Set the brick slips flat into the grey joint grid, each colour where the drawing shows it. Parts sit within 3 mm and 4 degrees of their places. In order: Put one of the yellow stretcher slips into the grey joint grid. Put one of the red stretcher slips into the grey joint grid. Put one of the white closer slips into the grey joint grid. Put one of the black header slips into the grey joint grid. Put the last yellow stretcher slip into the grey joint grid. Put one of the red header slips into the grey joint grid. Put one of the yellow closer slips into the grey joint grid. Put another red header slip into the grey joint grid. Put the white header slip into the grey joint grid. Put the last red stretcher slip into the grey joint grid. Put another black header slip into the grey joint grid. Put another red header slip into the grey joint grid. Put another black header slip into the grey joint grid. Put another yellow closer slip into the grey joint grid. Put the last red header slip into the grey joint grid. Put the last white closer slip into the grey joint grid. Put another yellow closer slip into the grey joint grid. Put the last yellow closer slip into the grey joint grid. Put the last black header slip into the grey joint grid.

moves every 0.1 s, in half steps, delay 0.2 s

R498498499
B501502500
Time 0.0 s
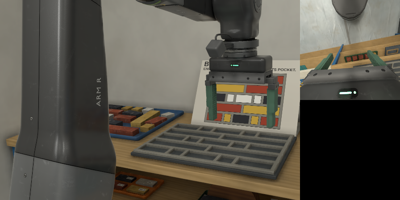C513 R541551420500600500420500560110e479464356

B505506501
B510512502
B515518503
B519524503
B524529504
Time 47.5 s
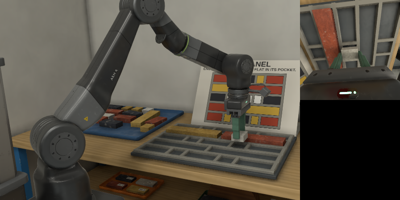C513 R567596528500600500448500414049e493487503

hold
R496496498
hold
R498504499
R497516501
R496524500
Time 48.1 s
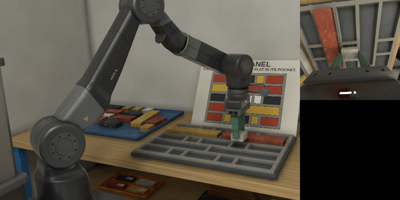C513 R567596528500600500448500414049e493487503

R496528500
R497526501
R497516501
R498506499
hold
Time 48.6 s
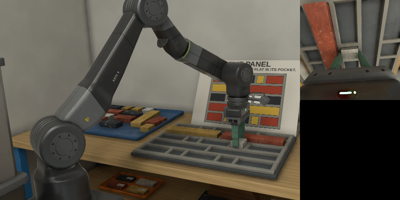C513 R567603529500600500448500414049e496490504

hold
R498502499500502500514
R498502499500502500505
hold
hold
hold
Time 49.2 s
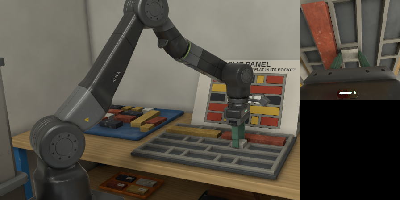C513 R567603529500600500447500415051e496490504

hold
hold
hold
R496488498
R496472498
R490458506
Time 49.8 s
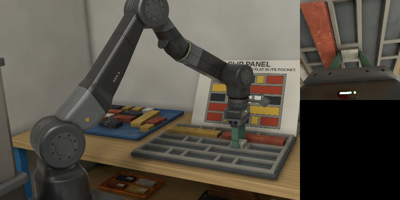C513 R567604529500600500447500415054e496490505

R476450519
R453456536
R430468553
R416480564
R411488568500502500500
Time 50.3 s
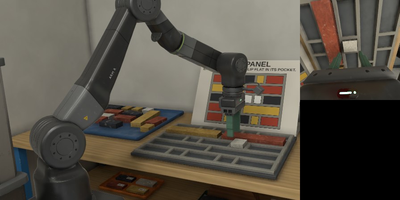C513 R562594533500600500447500415054e489485504

R413492569500502500508
R413496569500502500500
R410498570
R411498568
R413498569
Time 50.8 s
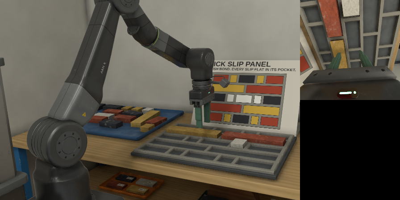C513 R538591551500600499446500416063e475480509

R413498569502502501500
R411500568
R411500568
R413498569500502500500
R414498567
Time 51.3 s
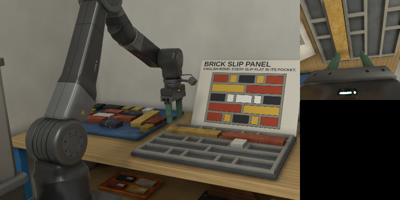C513 R514591571500600500445500416062e463478516

R414500567
R413498569502502501500
R413498569
R414498567
R414500567
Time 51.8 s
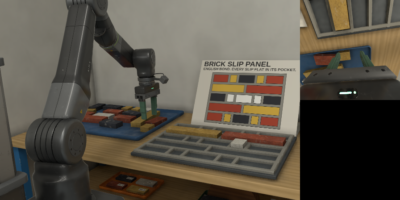C513 R490591590501600499444500417062e452480524

R414500567502502501500
R414502567
R414506567
R421510562
R433516553
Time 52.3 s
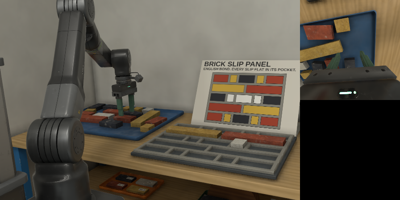C513 R466591609501600500443500418062e441485533

R450518539
R465520527
R480516516
hold
hold
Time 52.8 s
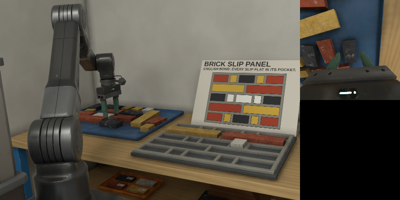C513 R449596622501600500443500418062e433493542

hold
hold
hold
R503498495
hold
hold
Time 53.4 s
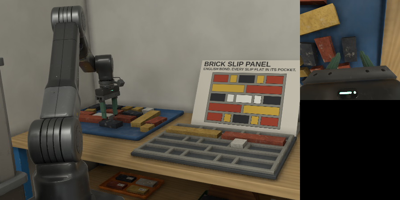C513 R448597623500600500443500418062e433494543

hold
R501516498
R501534498
R501538498
R501530498
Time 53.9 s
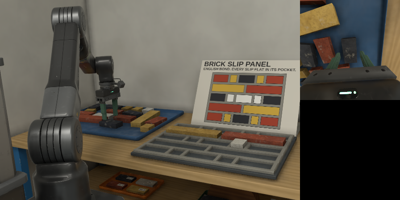C513 R448600623500600500443500418062e433494544

R502518496
R501506498
hold
R499498497500500500460
R499498497500500500460
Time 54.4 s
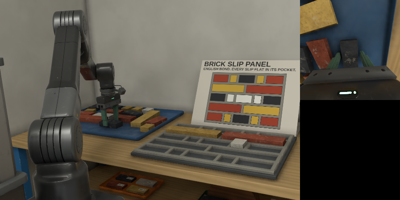C513 R448606623500600500443500418062e433497546

R501498498500500500460
hold
R502498496500500500460
R502498496500500500490
R501498498500500500490
R499498497500500500490
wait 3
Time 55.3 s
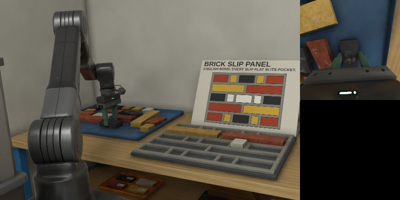C513 R448606623500600500443500418050e433497546

hold
R501482498
R502464496
R508444493
R518432483
R544440465
R569456444
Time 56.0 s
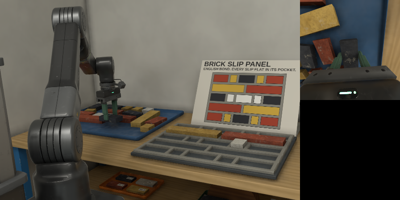C513 R449597622500600500443500418050e433494544

R584472432
R588482429500498500500
R588490429
R588494429500498500500
R588496429
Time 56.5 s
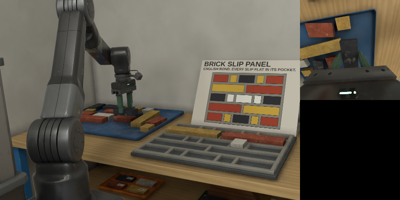C513 R470589607500600500444500417050e442484532

R588498429
R588498429
R586498428498498499500
R585496430
R587496431
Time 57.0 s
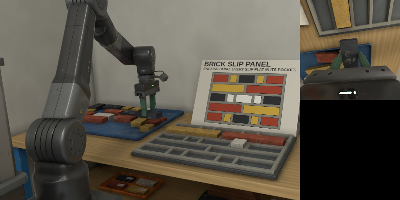C513 R494589588500600500444500417050e452479523

R588498429500498500500
R588498429
R587498431
R585498430
R585498430499498497500
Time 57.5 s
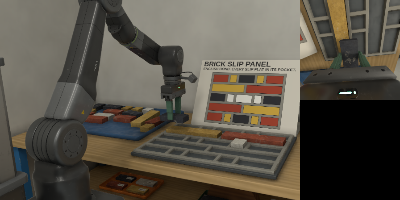C513 R519589569499600500446500416050e464478515

R587496431
R587496431
R585496430500498500500
R585498430
R585498430
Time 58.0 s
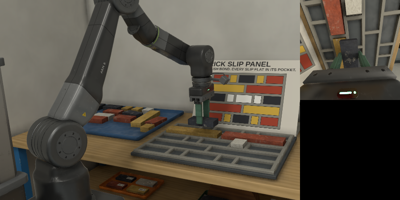C513 R543589550500600500447500415050e476480509

R585498430
R585500430
R584504432
R583508433501498498500
R572514441
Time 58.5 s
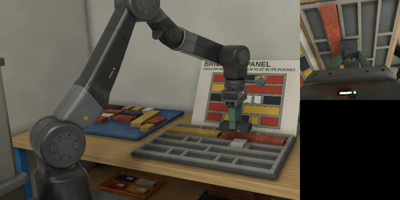C513 R568589531499600500448500415050e490485503

R558518452
R539522466498500499500
R525520479
R510510490
R502500496
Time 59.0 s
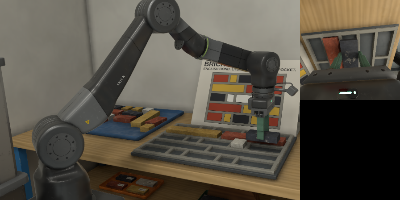C513 R585595518499600500448500414050e503494499

hold
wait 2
R496498500
R493498501
R493496501
hold
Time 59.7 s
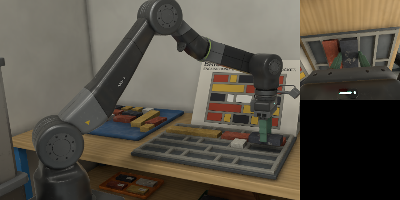C513 R586596517500600500448500414050e505495499

hold
R497508501
R497520501
R498526499
R498526499
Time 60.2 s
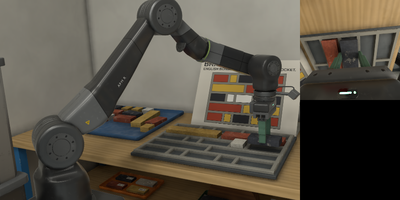C513 R585598518500600500448500414050e505495499

R498520499
R496510500
R496502500
hold
hold
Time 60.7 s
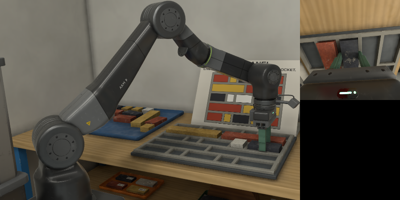C513 R585604518500600500448500414050e507498500

R498500499500500500515
R498500499500500500505
hold
hold
hold
hold
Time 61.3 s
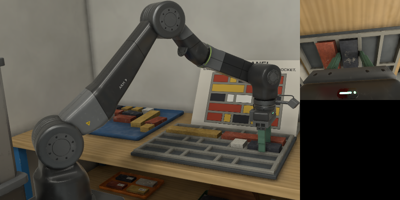C513 R585604518500600500448500414055e507498500

R496488498
R496474498
R493458505500502500500
R485446515500506500500
R470446531500516500500
